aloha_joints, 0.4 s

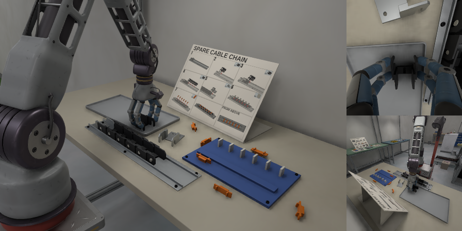R joints -21 30 114 0 36 -161, 760 178 874, 0 0 -100, -100 -5 0, 55, tips 18 -35 146, 18 36 146, -18 36 146, -18 -35 147. Torso joints 378. Base. Camera 154 -574 1341, 64 64 -42, 71 -70 3
[-0.367, 0.521, 1.993, -0.006, 0.625, -2.818, 0.44, 0.018, -0.035, 0.146, 0.018, 0.036, 0.146, -0.018, 0.036, 0.146, -0.018, -0.035, 0.147, 0.378, 0.000, 0.000, 0.000]

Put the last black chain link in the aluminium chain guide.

[-0.367, 0.511, 1.992, -0.006, 0.636, -2.818, 0.28, 0.018, -0.007, 0.139, 0.018, -0.003, 0.133, -0.018, -0.003, 0.133, -0.018, 0.004, 0.133, 0.378, 0.000, 0.000, 0.000]
